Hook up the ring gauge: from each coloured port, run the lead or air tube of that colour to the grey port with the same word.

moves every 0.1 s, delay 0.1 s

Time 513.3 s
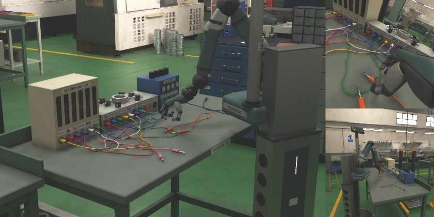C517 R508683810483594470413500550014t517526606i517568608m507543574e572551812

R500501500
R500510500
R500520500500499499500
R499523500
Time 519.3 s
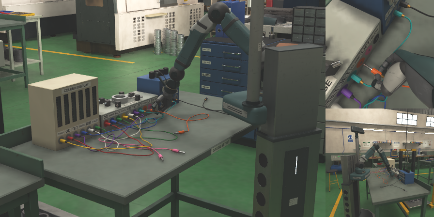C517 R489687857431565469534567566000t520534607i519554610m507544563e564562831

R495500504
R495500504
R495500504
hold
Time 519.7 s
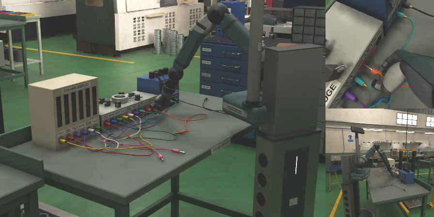C517 R487687858430565470534567566000t520534607i519554610m507544563e563563832

hold
R500499500
hold
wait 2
R496500503500501501500
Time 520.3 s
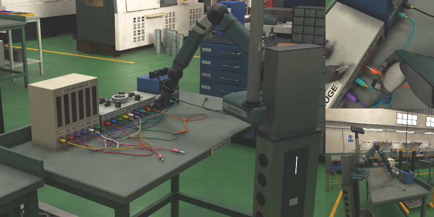C517 R486687859430565470534567566000t520534607i519554610m507544563e563563832

R492500506
R491500507
R490499507501500501500
hold
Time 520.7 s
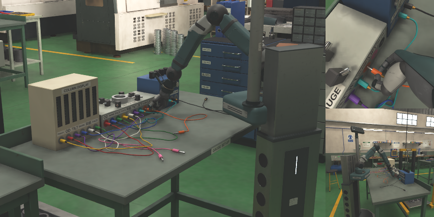C517 R484687860429564471534567566000t520534606i518554610m507544563e562564832

hold
hold
R498499501500500500500t501518489i505477482
R500499500t500506497i502491495
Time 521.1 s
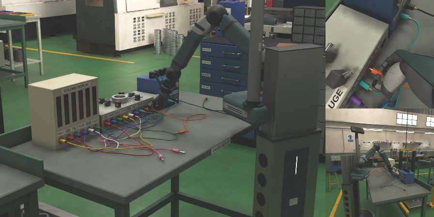C517 R484687861429564471534567566000t519534606i518554610m507544563e561565833

Rt500499500i500501500
R501500499t500496501i499502500
R505500495499501500500t500494500i499503499
R509500492t499492500i499509497m500499505
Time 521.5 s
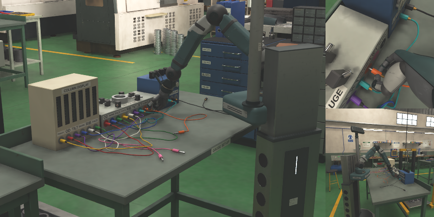C517 R484687861429564471534567566004t519532607i518557611m507544563e562564833

R508499493499501499500t498495500i499509497m500498507
Rt499502499i500505498m499499509
Rt499505499i500500499
Ri500498500m500501504
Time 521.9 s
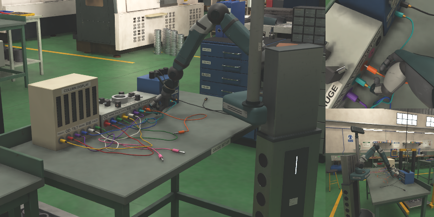C517 R487686858429564471535568564013t518526607i517565608m507543569e563563832

R500500500t500505500i501495500m500501503
hold
Ri501495500
Rt500502500i500495500
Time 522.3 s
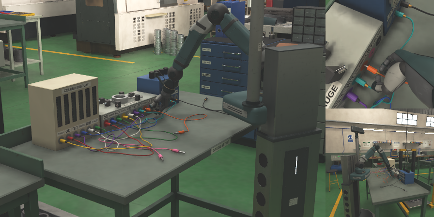C517 R487687858429564471535568564005t518532606i518561608m506544574e563563832

Rt500502500
Rt500502500i500497500
Rt500503500
Rt500503500
Rt500500499i500498499
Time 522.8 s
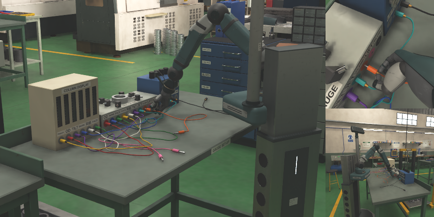C517 R487687858429564471535568564000t518536607i519556608m506544574e563563832

Rt500504497i501494497m500500498
Rt501508495i502490495m500500497
Rt501509495i502490495m500500497
Rt501508496m500500497
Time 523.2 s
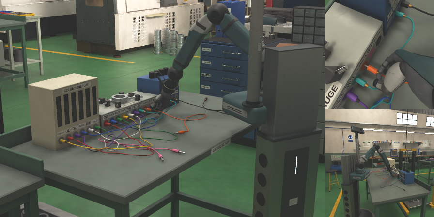C517 R487687858429564471535568564000t518537605i519554607m506544573e563563832

Rt501506497i501493496m500500497
Rt500505498i500495497m500500497
R497500502t500503499i500496498m500500497
R494500504t500502499i500497499m500500497
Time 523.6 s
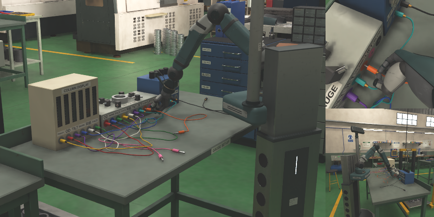C517 R487687858429564471535568564000t518537606i519553607m506544569e563563832

R492500505m500500497
R489499506t501501500i500498500m500500499
R487499508m500500501
R485498509m500500502
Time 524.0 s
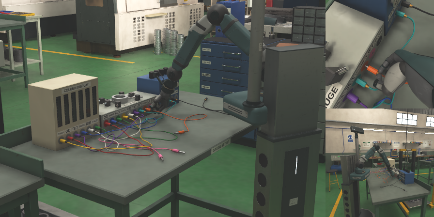C517 R486687859430565471536568564000t517536606i519553607m506544566e562564832

Rm500500502
R493500503m500500502
Ri500499500m500500502
Rt500501500m500500502
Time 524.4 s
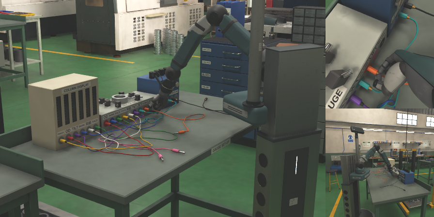C517 R484687860429564471536568564000t517536606i519553607m506544568e561565833

Rm500500502
R496499502t500499500i499503501m500500502
R499499501t501495502i499509501m500500502
R501499500t500492500i498513500m500500502
Ri498512500m500500502
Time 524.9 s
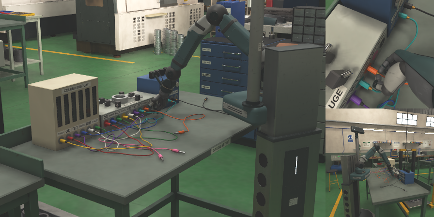C517 R484686861429564472535568564003t518533607i518558608m506543571e562564832

R502500499m500500502
Ri500502500m500500502
hold
hold
R508494502t500498500i500501500
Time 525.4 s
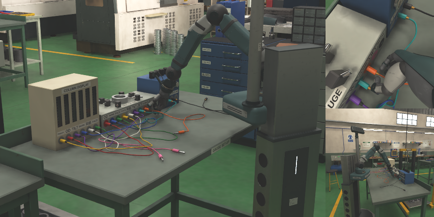C517 R485686860429564471535568564012t517528606i517567608m506543574e562564832

R517487502501500500500
R524480498
R526476492501499500500
R526476484503493500500
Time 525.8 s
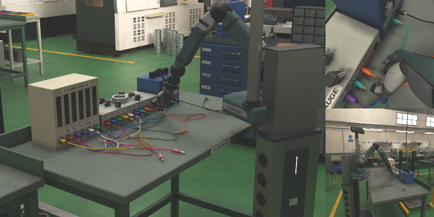C517 R491681860429564472535567565015t517526606i517568608m506543574e567558831

R524479477506487501500
R518486476510480501500
R513494477513476501500
R509498479514474502500
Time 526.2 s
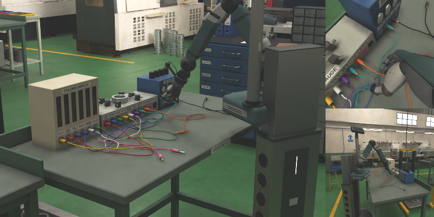C517 R501673852434566465521561576015t517526606i517568608m506543574e578550825

R508499480514475502500
R507499482513479502500
R506499486510484501500
R503500492506491500500
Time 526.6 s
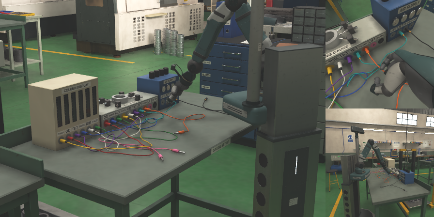C517 R505672844446573458490544589015t517526606i517568608m506543574e581547822

hold
R500500499500499500500
R500500499500500500500
B499500501
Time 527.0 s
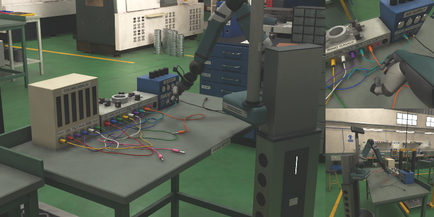C517 R506672842449575457482539590015t517526606i517568608m506543574e582547822

B490500507
B475500518
B462499528
R502498497 B457499531
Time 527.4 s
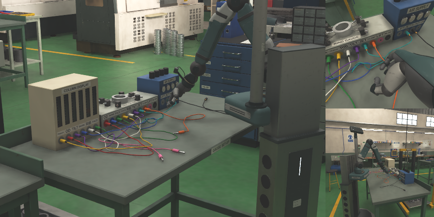C517 R508673831451575455479540589015t517526606i517568608m506543574e583547816

B462499526
B476500516
hold
hold
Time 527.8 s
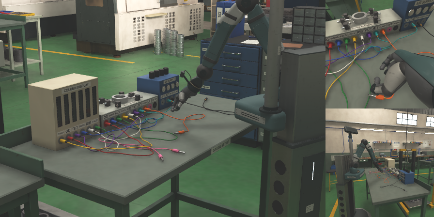C517 R513672811454575453473539588015t517526606i517568608m506543574e589547800

hold
hold
hold
hold
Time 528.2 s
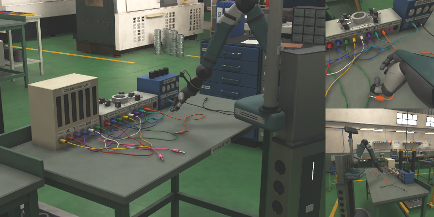C517 R512672812454575452473539588015t517526606i517568608m506543574e589547800

R500500501
hold
hold
hold
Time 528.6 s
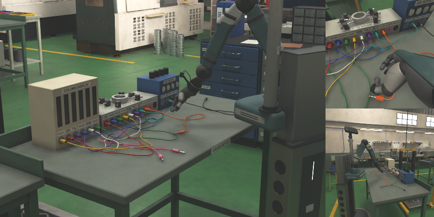C517 R512672812454575452473539588015t517526606i517568608m506543574e589547800

R504502494506491501500
R509505487512482502500
R512506483516477503500
R513508480518474504500
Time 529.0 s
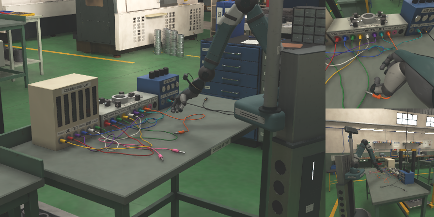C517 R515674808460579454457529586015t517526606i517568608m506543574e589547799

R514514479520473505500
R513521481519476504500
R509527486513483503500
R505528492507491501500
